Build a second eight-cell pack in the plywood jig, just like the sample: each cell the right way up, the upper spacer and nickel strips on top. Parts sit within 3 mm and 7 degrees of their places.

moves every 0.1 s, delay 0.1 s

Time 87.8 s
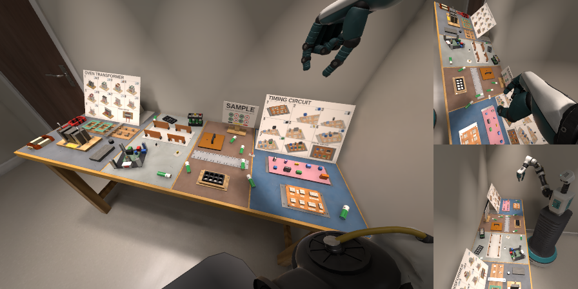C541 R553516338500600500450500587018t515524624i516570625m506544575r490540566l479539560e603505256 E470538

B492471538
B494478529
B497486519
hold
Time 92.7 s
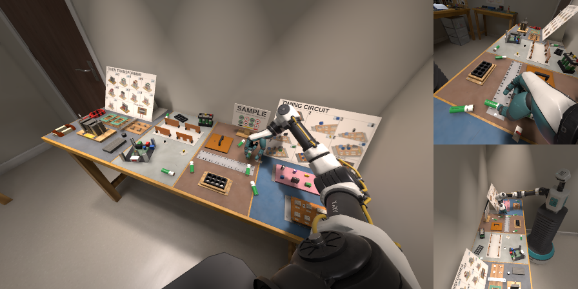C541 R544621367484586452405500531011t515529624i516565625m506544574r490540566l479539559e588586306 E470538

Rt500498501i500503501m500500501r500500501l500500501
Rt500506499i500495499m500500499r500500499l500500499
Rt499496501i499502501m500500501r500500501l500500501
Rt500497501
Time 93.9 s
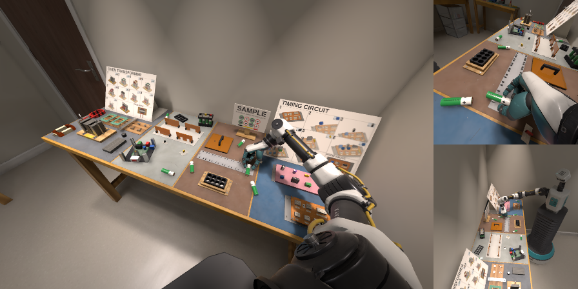C541 R542633364487590458405501531013t515527624i515566625m507543575r490540567l478539560e590588302 E470538

hold
hold
Rt500506500i500495500
hold
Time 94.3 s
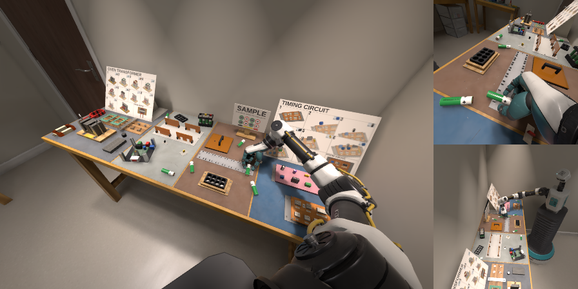C541 R542634364487590458405500531012t515527624i515566625m507543575r490540567l478539560e591589301 E470538

Rt500505500i500495500
Ri500498500
Rt500506498i501493498m500500499r500500499l500500499
Rt501512496i502487496m500500497r500500497l501500497
Rt502517494i503482493
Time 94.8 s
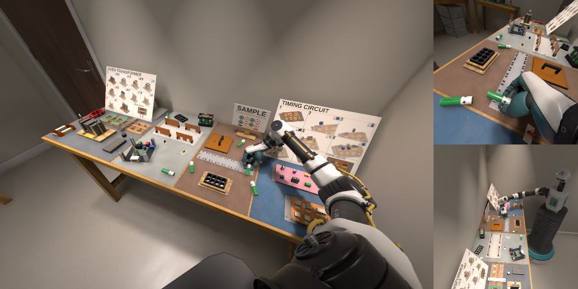C541 R542634364487590458405500531006t515532625i515562626m507543574r490540566l478539560e591589301 E470538

Ri503483494m500500497r500500497l501501497
Ri503483494m500500497r500500497l501501497
Rm500500497r500500497
Rm500500497r500500497l500500498
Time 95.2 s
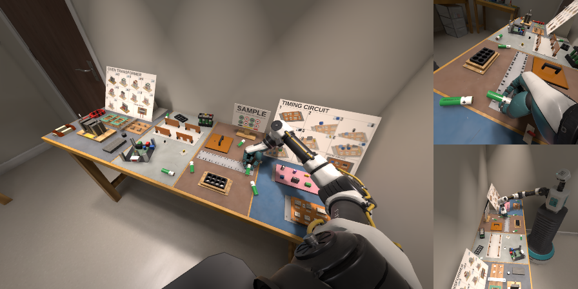C541 R542634364487590458405500531004t515533624i516561625m507544570r490540562l479540556e591589301 E470538

hold
Rm500500497r500500497l500500498
R500496499
R499486498m500500497r500501498l500501498
R499475498501498501500
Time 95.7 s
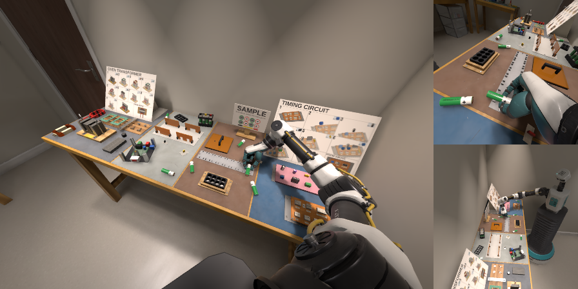C541 R542634364487590458405500531004t515533624i516561625m507544566r491540558l479540553e591589301 E470538

R498473496504494503500m500501498r499501499
R495477494508489505500
R494485493510486506500m500501498r499501499l500501499
R493490493511485506500
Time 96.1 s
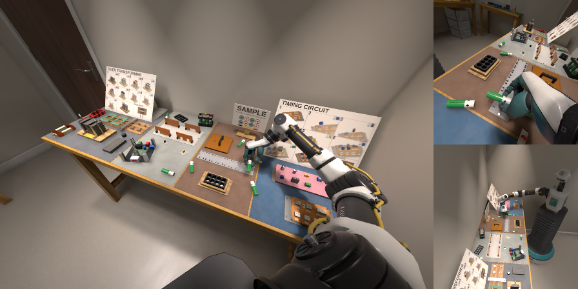C541 R541625363487592462403496523004t515533624i516561625m507545564r490541557l479541552e594583302 E470538

R493494493511485506500
R493495493510485507500r500502499
R493495493510485507500
R493496493511486507500
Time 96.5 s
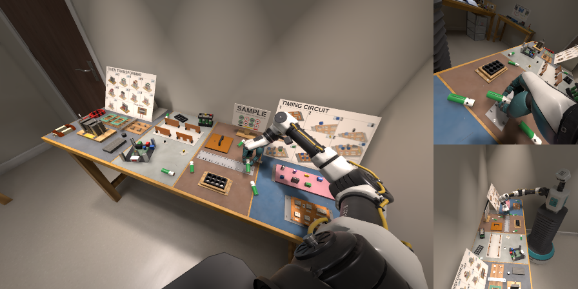C541 R538623361485596475401484497005t515533624i516561625m507545562r490543556l478542551e595581301 E470538

R493496493511486507500
R493496493511486508500
R492496493511486508500
R492497492511487508500
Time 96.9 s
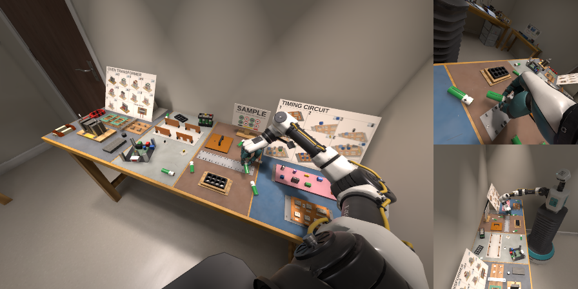C541 R536622359480597486405477477005t515533624i516561625m507545562r490543556l478542551e596580301 E470538

R492496492511487508500
R492496492511487509500
R492495493511487509500
R491495493511487509500
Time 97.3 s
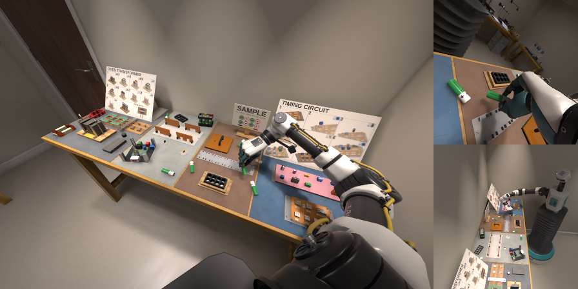C541 R532621357470595496415471456005t515533624i516561625m507545562r490543556l478542551e597579300 E470538

R491495493511487509500
R491495492511487509500
R491495492511487509500
R490494492511488509500
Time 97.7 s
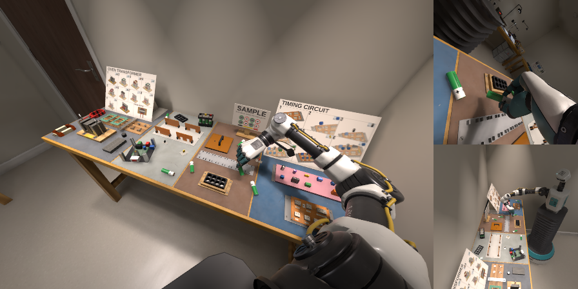C541 R528620355458591505429470436005t515533624i516561625m507545562r490543556l478542551e597578300 E470538

R490494491511488510500
R490494491511488510500
R490494491511489510500
R490493491511489511500
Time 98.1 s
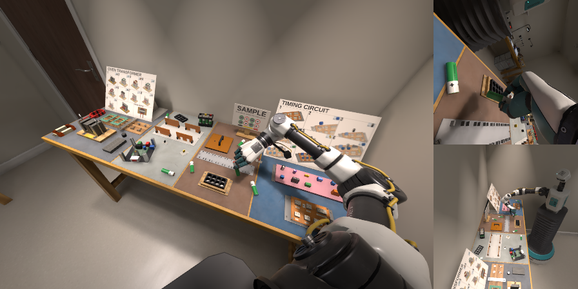C541 R524618352445583510445473421005t515533624i516561625m507545562r490543556l478542551e598578300 E470538

R491493491511489511500
R490493491512489511500
R490493490512489511500
R490492490511489511500
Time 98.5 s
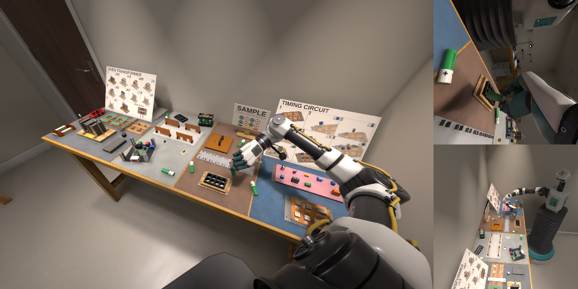C541 R519615349431571513462480410005t515533624i516561625m507545562r490543556l478542551e599577299 E470538

R490492490511490511500
R490493489511490512500
R491495489511490512500
R491497490511491512500
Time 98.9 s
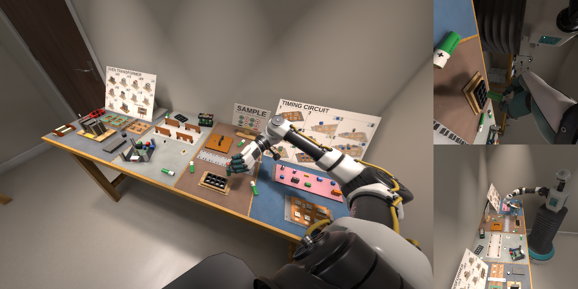C541 R515612345419557512479490403005t515533624i516561625m507545562r490543556l478542551e599576299 E470538

R493505492508493509500
R496512495504496505500
R498510497
hold
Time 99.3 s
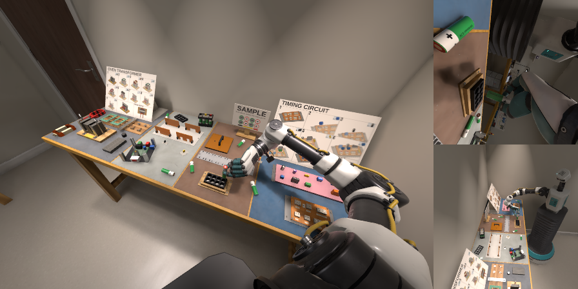C541 R512614342411544509490500401005t515533624i516561625m507545562r490543556l478542551e598581298 E470538

hold
hold
R499502500501500499500
R499505500501500498500
R498506501500500498500
